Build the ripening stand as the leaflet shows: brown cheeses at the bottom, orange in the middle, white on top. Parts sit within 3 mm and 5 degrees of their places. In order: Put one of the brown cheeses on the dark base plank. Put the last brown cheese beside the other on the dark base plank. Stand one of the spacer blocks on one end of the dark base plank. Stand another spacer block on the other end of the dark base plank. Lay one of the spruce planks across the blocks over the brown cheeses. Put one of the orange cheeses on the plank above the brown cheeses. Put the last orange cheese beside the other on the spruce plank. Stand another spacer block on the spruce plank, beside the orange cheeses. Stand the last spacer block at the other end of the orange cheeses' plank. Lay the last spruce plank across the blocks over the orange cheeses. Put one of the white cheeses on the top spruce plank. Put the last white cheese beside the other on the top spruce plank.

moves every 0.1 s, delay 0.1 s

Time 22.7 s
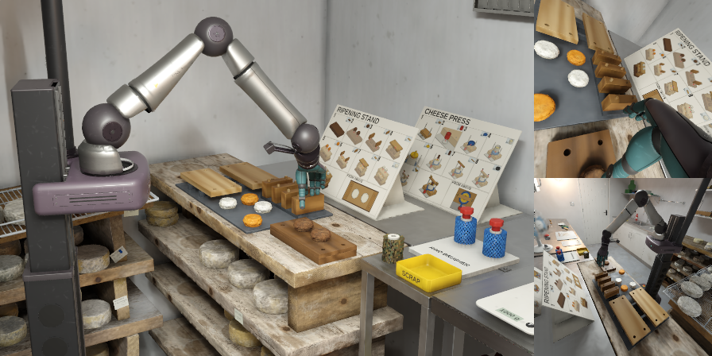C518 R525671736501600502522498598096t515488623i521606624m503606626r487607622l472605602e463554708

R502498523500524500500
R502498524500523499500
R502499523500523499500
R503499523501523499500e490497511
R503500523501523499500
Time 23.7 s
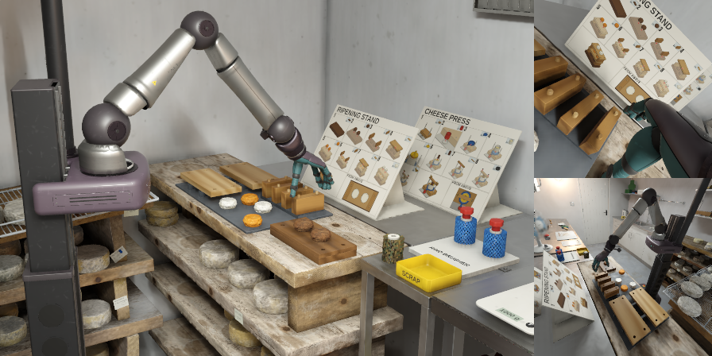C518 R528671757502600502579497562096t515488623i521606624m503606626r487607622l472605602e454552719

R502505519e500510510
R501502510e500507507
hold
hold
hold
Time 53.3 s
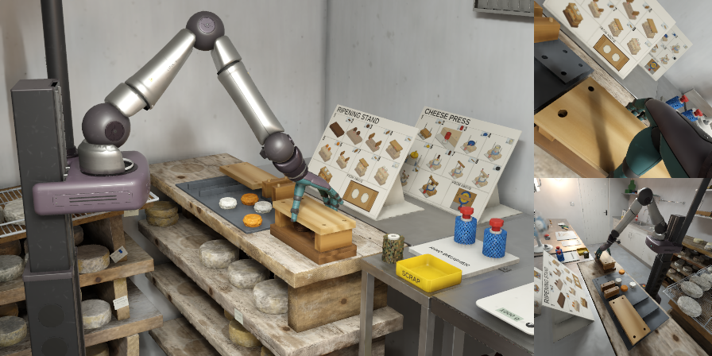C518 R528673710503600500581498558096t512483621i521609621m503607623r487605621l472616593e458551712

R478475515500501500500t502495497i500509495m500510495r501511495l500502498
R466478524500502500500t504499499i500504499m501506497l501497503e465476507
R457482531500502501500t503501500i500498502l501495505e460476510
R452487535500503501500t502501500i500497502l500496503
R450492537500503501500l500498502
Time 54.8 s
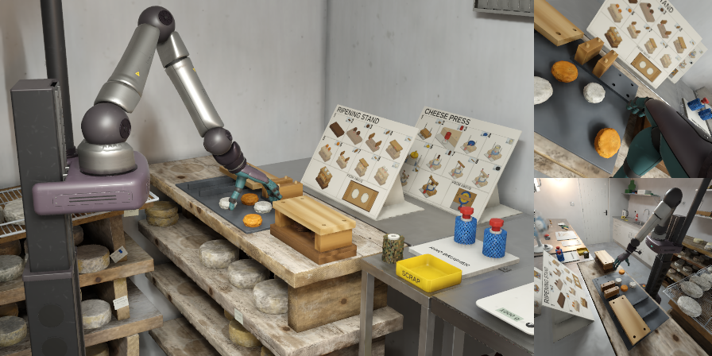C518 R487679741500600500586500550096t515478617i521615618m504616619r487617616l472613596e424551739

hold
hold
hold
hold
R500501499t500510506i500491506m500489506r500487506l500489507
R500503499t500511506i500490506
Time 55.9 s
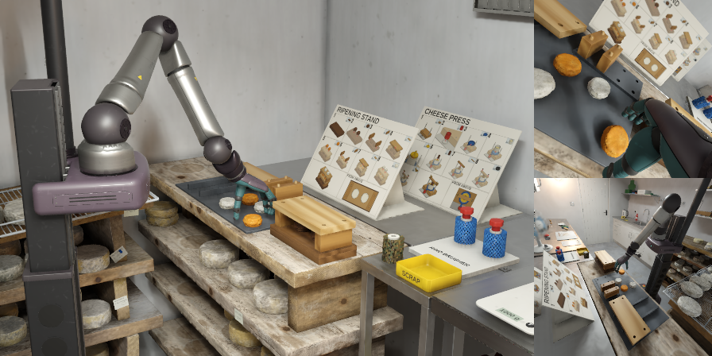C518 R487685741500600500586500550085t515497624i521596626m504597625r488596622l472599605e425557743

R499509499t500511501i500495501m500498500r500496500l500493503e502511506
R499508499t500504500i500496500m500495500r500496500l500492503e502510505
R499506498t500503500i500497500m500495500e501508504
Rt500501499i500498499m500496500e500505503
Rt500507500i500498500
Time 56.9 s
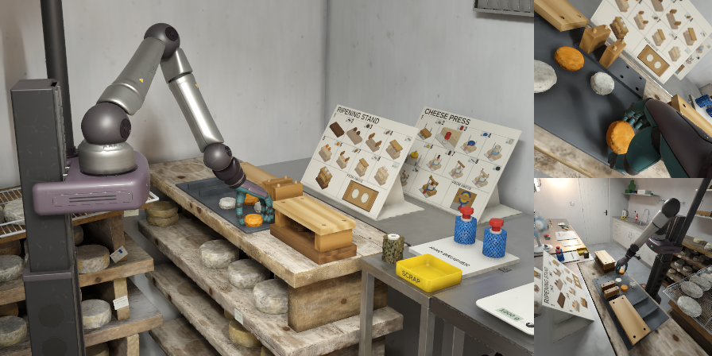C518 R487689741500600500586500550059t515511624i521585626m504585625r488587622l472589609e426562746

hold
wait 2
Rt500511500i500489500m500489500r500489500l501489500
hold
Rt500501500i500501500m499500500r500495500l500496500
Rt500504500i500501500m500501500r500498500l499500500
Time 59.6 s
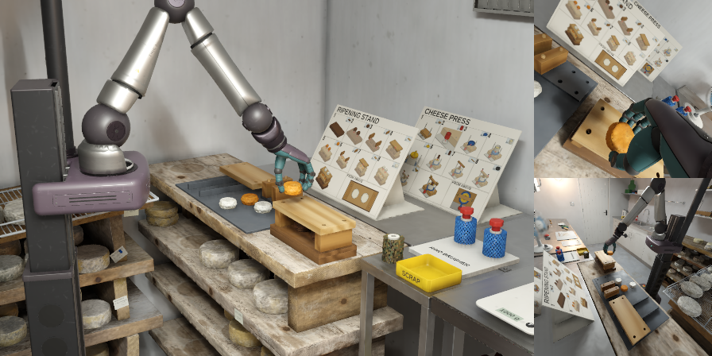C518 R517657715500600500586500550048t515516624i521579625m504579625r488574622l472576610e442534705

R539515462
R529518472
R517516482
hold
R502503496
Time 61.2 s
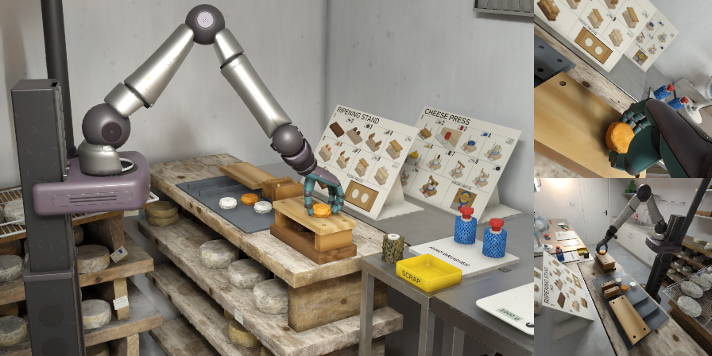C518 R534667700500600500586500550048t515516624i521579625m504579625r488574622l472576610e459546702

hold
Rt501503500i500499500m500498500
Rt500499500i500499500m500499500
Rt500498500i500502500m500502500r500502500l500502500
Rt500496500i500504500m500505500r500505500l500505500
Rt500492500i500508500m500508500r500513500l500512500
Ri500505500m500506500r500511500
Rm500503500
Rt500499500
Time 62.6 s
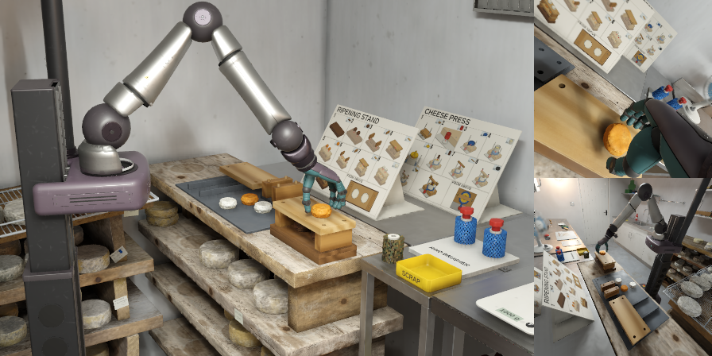C518 R533663700500600500587500550064t515507624i521586625m504587626r488587622l472588610e457544702

R475489543500516500500
R474496545500521500500
R475500543500523500500
R475502542500524500500
R475504541500524500500
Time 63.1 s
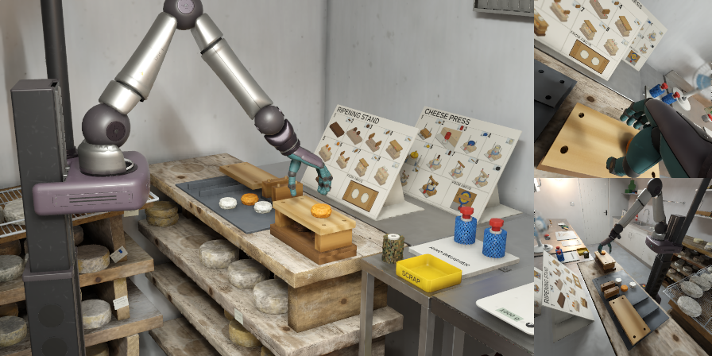C518 R524659717500600500596500530064t515507624i521586625m504587626r488587622l472588610e444538709

R475504541500524500500
R475505540500525500500e479505525
R476506540500525500500e484506521
R477506540500524500500e487508520
R476507540500524500500e489511521
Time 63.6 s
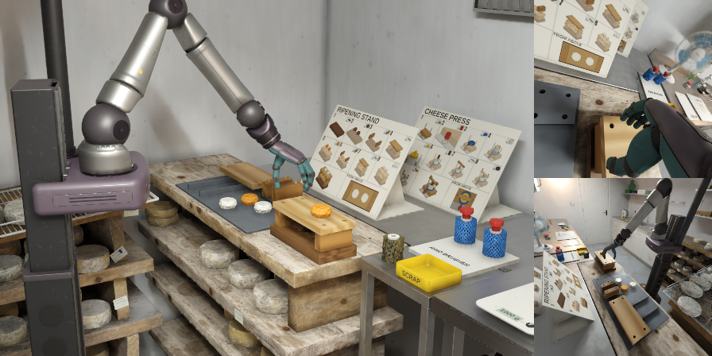C518 R514661735500600500600500494064t515507624i521586625m504587626r488587622l472588610e434539721

R476507540500524500500
R476508540500524500500
R476508540500524500500
R476509540500524500500
R476510540500525500500
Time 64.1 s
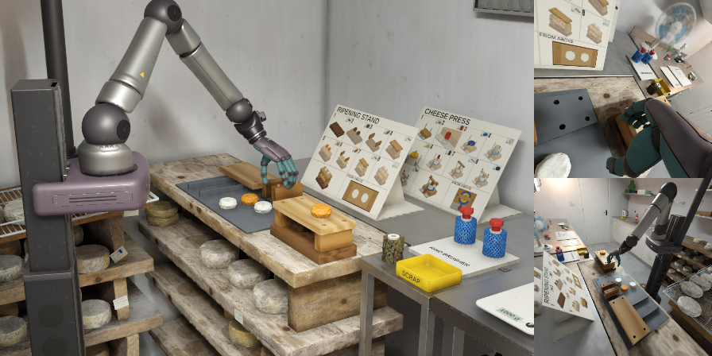C518 R505664752500600500591500459064t515507624i521586625m504587626r488587622l472588610e430545730

R476511539500525500500
R477512539500524500500
R476513539501524501500
R477514539501524501500
R476517540501523501500
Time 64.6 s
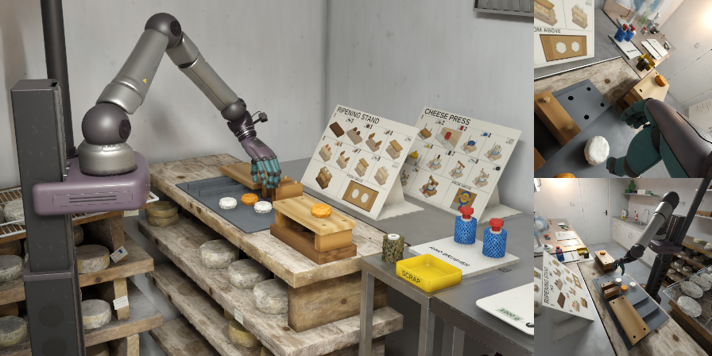C518 R495669769500600500571500430064t515507624i521586625m504587626r488587622l472588610e428556741

R475521542500521500500
R476525539500516500500
R481527531500510500500
R487523519
R493514509
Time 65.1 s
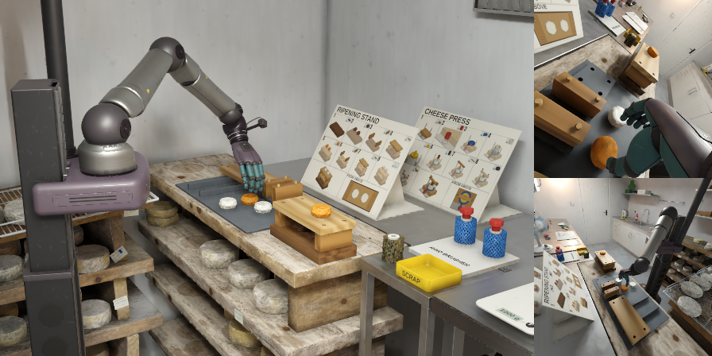C518 R485678786500600500549500413064t515507624i521586625m504587626r488587622l472588610e428573751

R497505503
hold
hold
R500507499
R501515499500501500500
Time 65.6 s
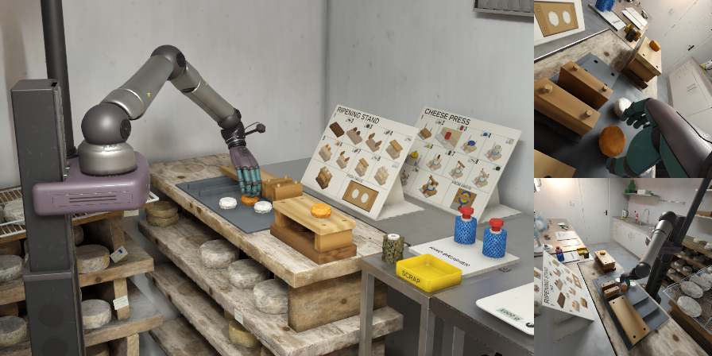C518 R484682789500600500548500412064t515507624i521586625m504587626r488587622l472588610e428577753

R500520498
R500518498
R499511498
hold
hold
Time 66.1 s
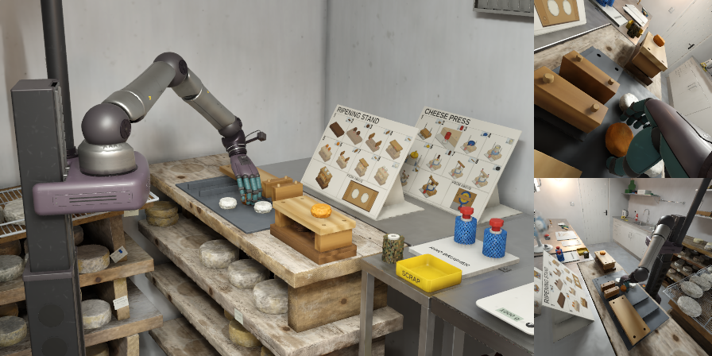C518 R484689788500600500547500412064t515507624i521586625m504587626r488587622l472588610e429582754

hold
Rt500506500i500494500m500494500r500494500l501496500
Rt500502500i500499500m500499500l501495500
Rt500507500i500497500m500498500r500494500l500495499
Ri500495500m500495500r500495500
Ri500495500r500495500l500496500
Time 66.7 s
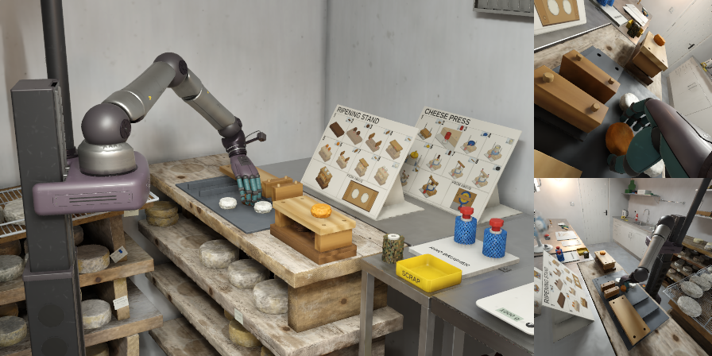C518 R484689788500600500547500412056t515513624i521583626m504584626r488581622l473582609e429583754

Rt500504500i500495500m500495500l500496500
Rt500501500i500499500m500499500r500496500l500495500
Rt500506499i500498499m500499499
R499498499t500507499i500497499l500499500
R500493499t500508499i500496499m500497499r500499500l500499500
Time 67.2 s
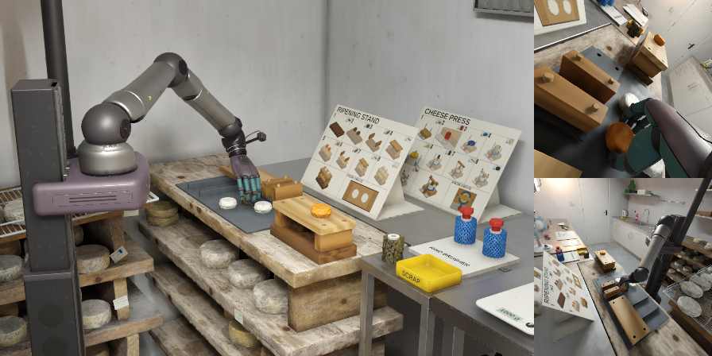C518 R484689788500600500547500412049t515515624i521579625m504579625r488574622l472576609e429583754

R500486498t501506500i500495500r500499500
R503476493l500499500e502481493
R506470486
R514465473t500507499
R520465461
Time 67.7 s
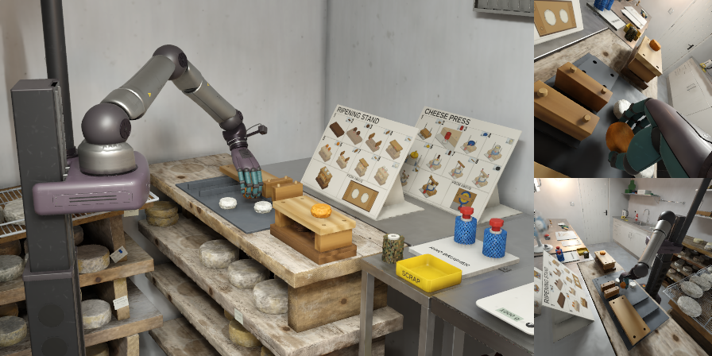C518 R486681786500600500547500412048t515516625i521578625m504579625r488573622l472575609e429577752

R525468451
R528472447
R529475444
R530478443
R530480442
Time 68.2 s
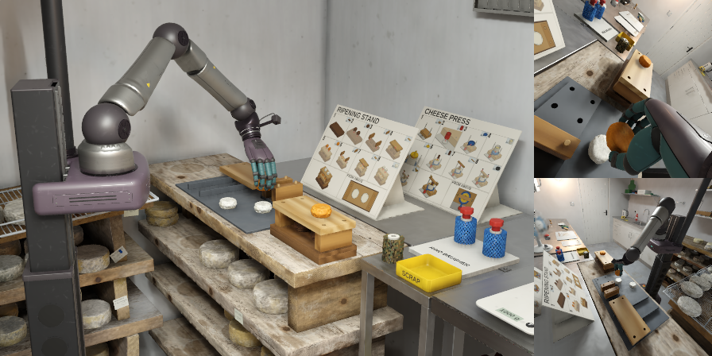C518 R497669766500600500547500412047t515516624i522578625m504579625r488573622l472575609e432561743

R531482442
R530484442
R530486441e516483476
R531489440e517486476
R531491441e518489477
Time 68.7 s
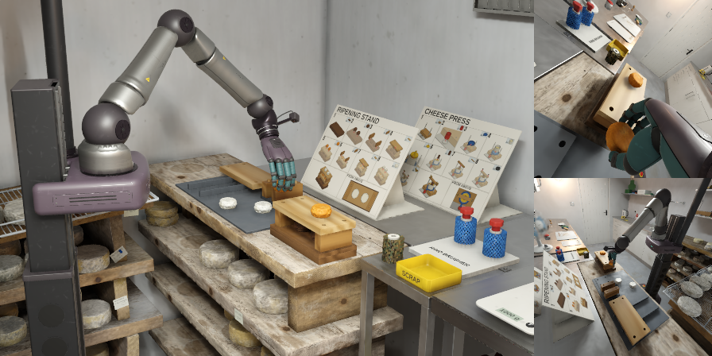C518 R510663742500600500547500412047t515516624i522578625m504579625r488573622l472575609e437552733

R529494444e517493479
R526498449
R521503459
R515507470
R508506483
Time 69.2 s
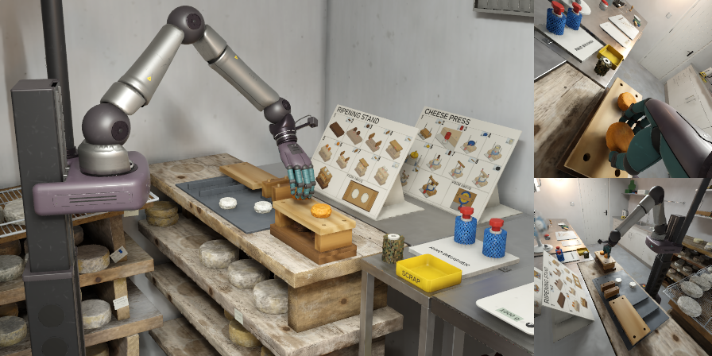C518 R522662721500600500547500412047t515516624i522578625m504579625r488573622l472575609e445549725

R503503491
hold
hold
hold
R499504500
R499507500
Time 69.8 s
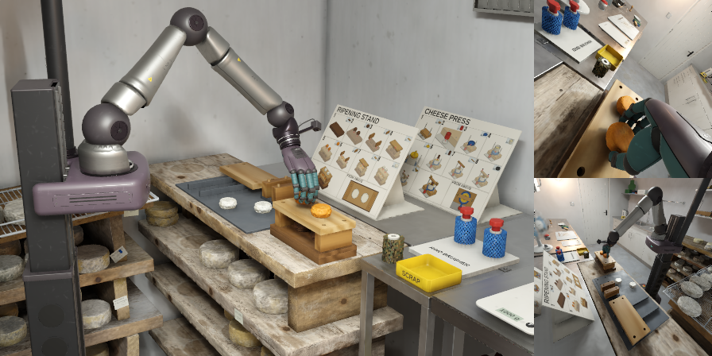C518 R524663718500600500547500412047t515516624i522578625m504579625r488573622l472575609e447550724

R499509500
R499508500
hold
hold
hold
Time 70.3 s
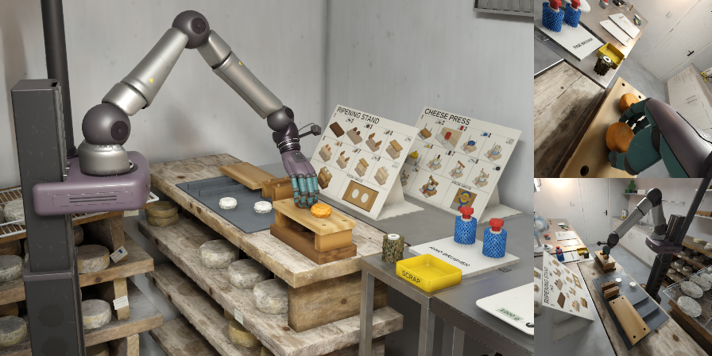C518 R524667718500600500547500412047t515516624i522578625m504579625r488573622l472575609e448552725

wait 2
Rt501503500i499498500m500499500
R499499499t500499500i500499500m500499500
R499498499t500498500i500502500m500502500r500502500l500502500
R499496499t500496500i500504500m500504500r500505500l500505500
R499489498t500489500i500511500m500511500r500514500l500513500
R499480500t500478500i500521500m500521500r500525500l500520497
R498473509500496499500t500474497i500526496m500530496r500525499l500523492
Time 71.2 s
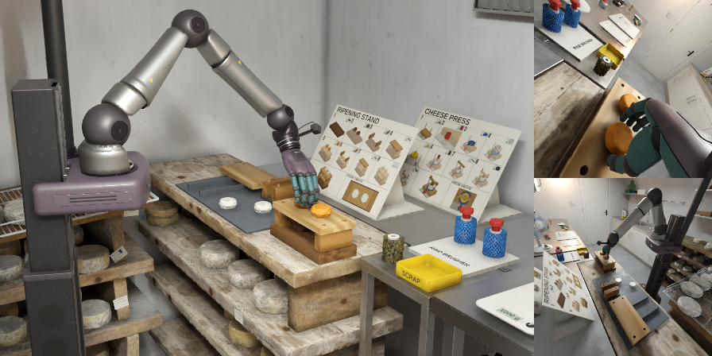C518 R524665718500600500547500412065t515508625i521587626m504587625r488584622l472586609e447551725

R496471520500491499500t501481495i500521494r500523496l501517491
R495478529500484499500t500486494r500515496
R494487533500480500500t500493496r500509496
R495495533500477500500t500496498r500504498
R495500533500476500500l499504497
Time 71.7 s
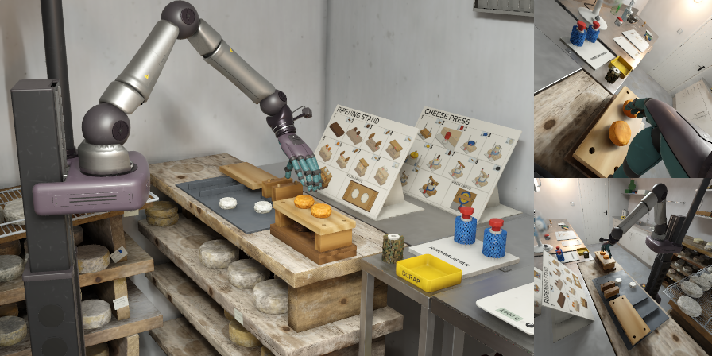C518 R522656728500600500562500422096t515481619i521613620m504614621r488613618l474604602e441546724

R495502532500476499500
R494503532500476499500
R494504531500476499500
R494504531501476499500
R495505531501476499500
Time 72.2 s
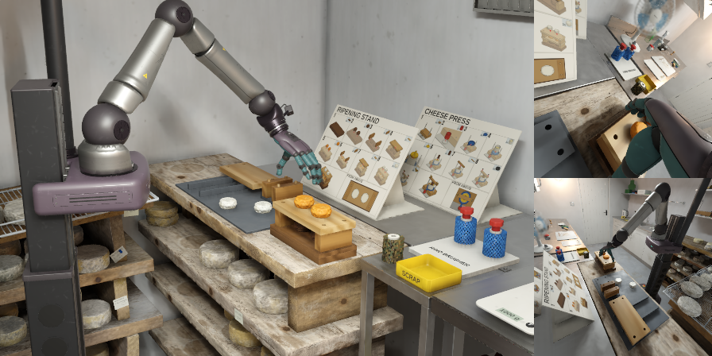C518 R520657742501600500585499448096t515480618i521613620m504614621r488614617l473605602e437544726

R495506531500476499500e500501502
R495507531500476499500e501503503
R495507530500476499500
R495507530500476499500
R494507531500476499500l499504498
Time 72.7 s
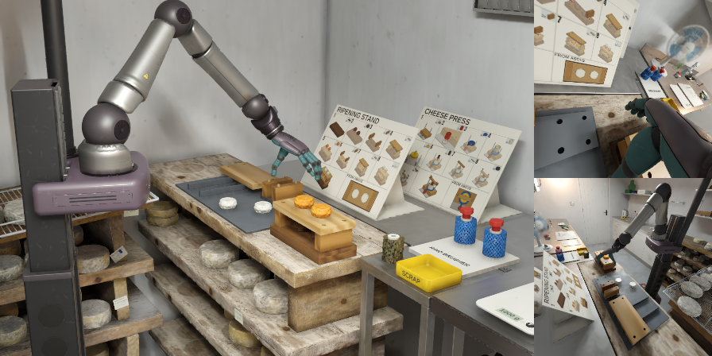C518 R519660756502600500598498481096t515480618i521613620m504614621r488614617l473605602e437545727

R495508531500476500500
R495509530501477500500l499504498
R496509529501477499500l499504497
R495509530501476499500
R494509530500476499500
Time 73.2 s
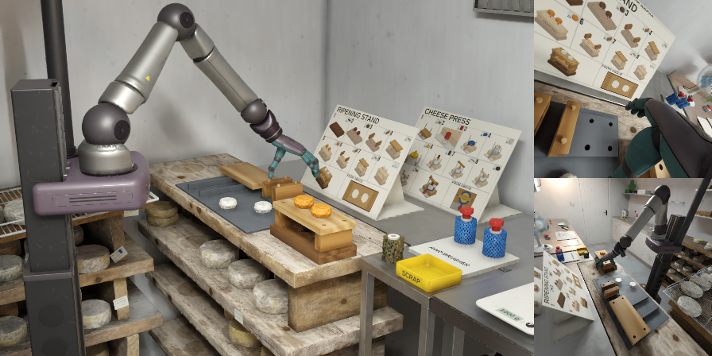C518 R517664769503600501599497515096t515480618i521613620m504614621r488614617l472609599e438548729

R495510530500476499500
R495512532500477499500
R495514535500479499500
R494516535500484500500
R495515531501490500500
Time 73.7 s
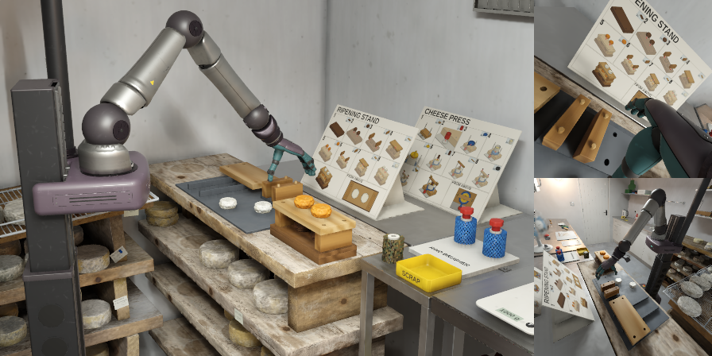C518 R515670783503600501588496547096t515480618i521613620m504614621r488614617l472610598e443552729

R496511520
hold
hold
R499499500
hold
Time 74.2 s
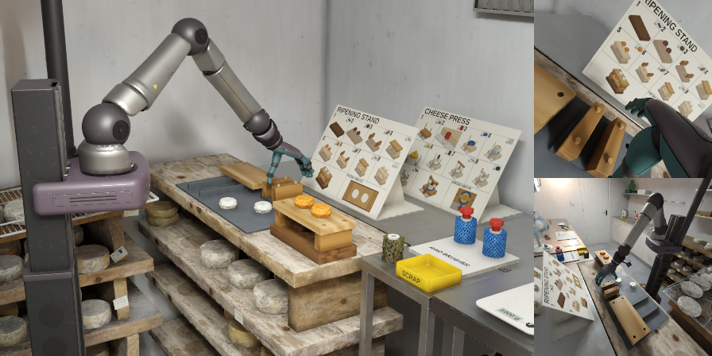C518 R514673790503600502585496553096t515480618i521613620m504614621r488614617l472610598e446557732

hold
R499508498
R499516498
R499521499
R500518499
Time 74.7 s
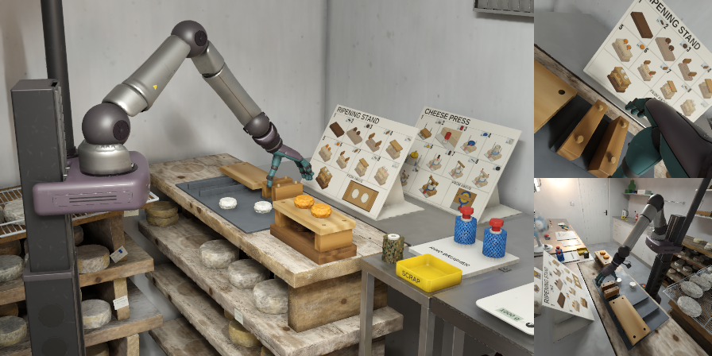C518 R514677790503600502585496553096t515480618i521613620m504614621r488614617l472611598e446559733

R500512499
hold
hold
hold
Rt499498500i500494503m500492504
Rt500507504i500486505m500486503
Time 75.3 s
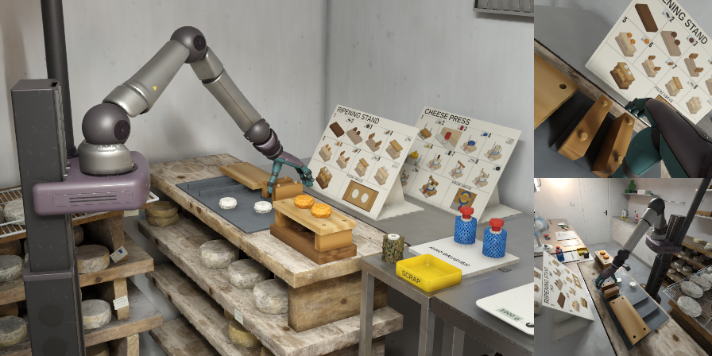C518 R514681790503600502585496552096t515480618i521613620m504614621r488614617l472611598e444563737

Rt501515506i500486504m500486502
Rt502513504i500488503m500486501
Rt502513503i500489502m500487501
Rt502512503i500486502m500486500
Rt501516503m500486499
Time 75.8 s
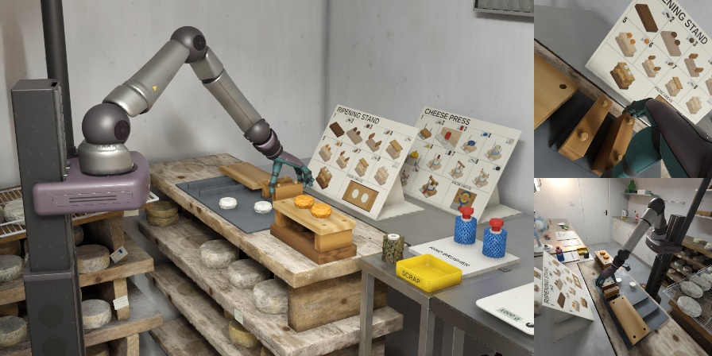C518 R514681790503600502585496553096t517487622i521599625m504598625r488614617l472611598e444563737

Rm501486499
Ri500491501m501486499
Rt499516503i500490501
Rt498516503i500489502
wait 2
R499494499
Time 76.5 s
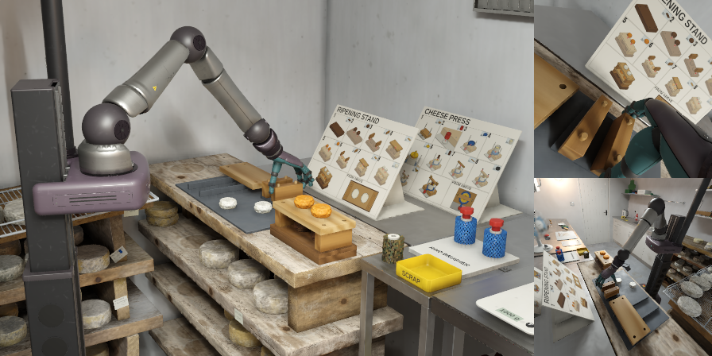C518 R514681790503600502585496553096t518487622i522598625m504597625r488614617l472611598e444563737

R499488499
R499478498
R499471496
R503467483
R507467468
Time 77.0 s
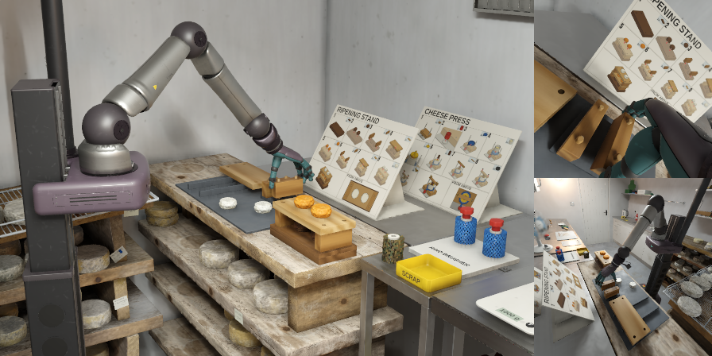C518 R514675790503600502585496553096t518487623i522599625m504598625r488614617l472611598e446559733

R512468452
R513470443
R514471439
R515473438
R515474437
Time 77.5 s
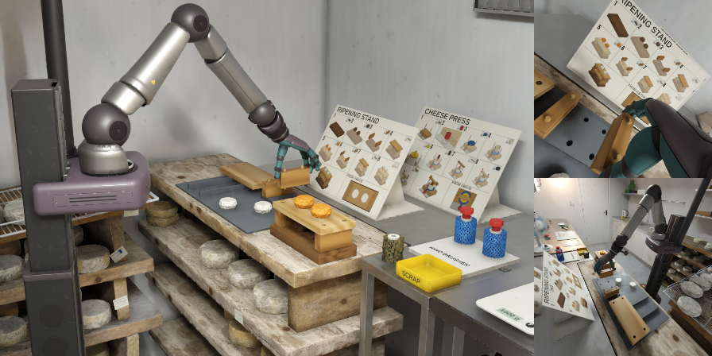C518 R519662772503600502585496552096t518488623i522600625m504598625r488614617l472611598e449546717

R516476436
R515477435e516486425
R516478435e515491420
R516479434e512496418
R516481434e508501418
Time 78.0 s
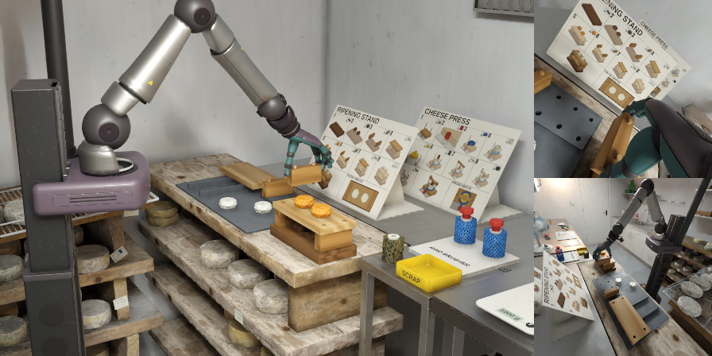C518 R526653746503600502585496553096t518488623i522600625m504598625r488614617l472611598e455538689

R516483433e504506419
R517484433e501511421
R517487432e498516423
R517491432e495521427
R517496432e494525432
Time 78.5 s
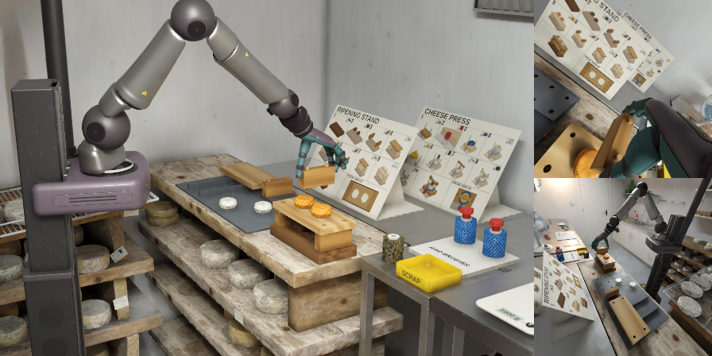C518 R533646719503600502585496553096t518488623i522600625m504598625r488614617l472611598e456540656

R517503433500501500500e495529438
R515514440
R512524450
R508529466
R504528480
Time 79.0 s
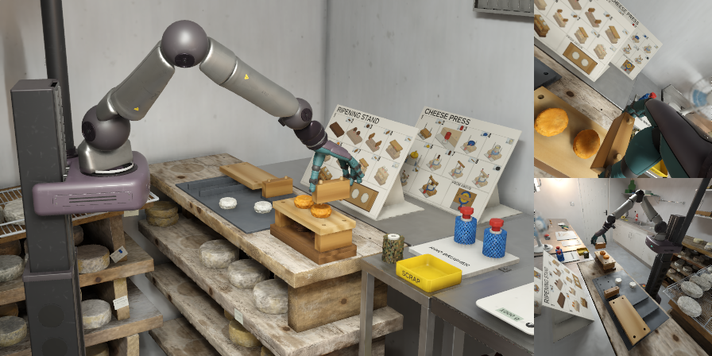C518 R541649692503600502585496552096t518488623i522600625m504598625r488614617l472611598e455551632

R501519492
hold
hold
R498500500
hold
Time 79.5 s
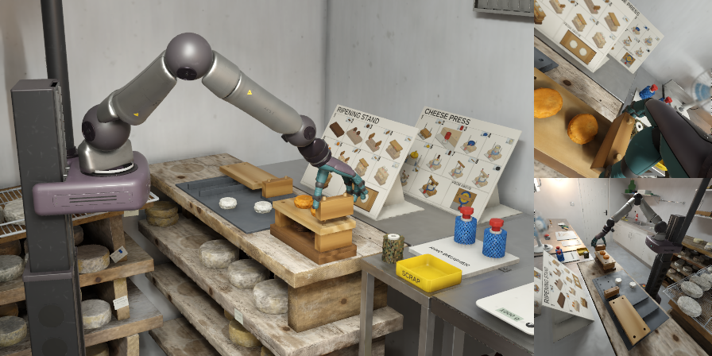C518 R542656687503600502585496552096t518488623i522600625m504598625r488614617l472611598e457556629

hold
hold
hold
R499499501
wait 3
R499502499500498500500
R499505498500497500500
R499507498
R499506499500498500500
